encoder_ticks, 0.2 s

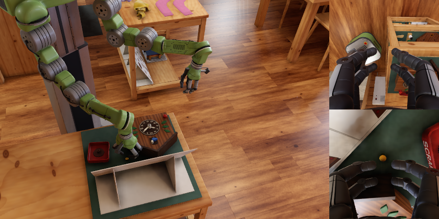R joints -4 14 41 48 135 131 -63, 580 -152 42, -3 4 -100, -94 -33 1, 25, tips 18 -21 130, 18 21 130, -18 21 130, -18 -20 130. L joints 18 18 69 15 129 149 -108, 550 310 143, -14 -21 -97, 85 -52 -1, 27, tips 18 21 147, 18 -22 146, -18 -22 146, -18 22 146. Torso joints 684. Base. Camera 1287 -716 1277, -45 53 -72, 74 68 3
2004,2208,2516,2592,3582,3543,1332,25,18,-21,130,18,21,130,-18,21,130,-18,-20,130,2255,2253,2836,2220,3512,3746,823,27,18,21,147,18,-22,146,-18,-22,146,-18,22,146,684,0,0,2048

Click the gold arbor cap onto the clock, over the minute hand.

2003,2204,2498,2603,3599,3515,1354,26,18,-21,130,18,21,130,-18,21,130,-18,-20,130,2255,2252,2837,2220,3512,3747,822,27,18,21,146,18,-21,146,-18,-22,146,-18,21,146,685,0,0,2048
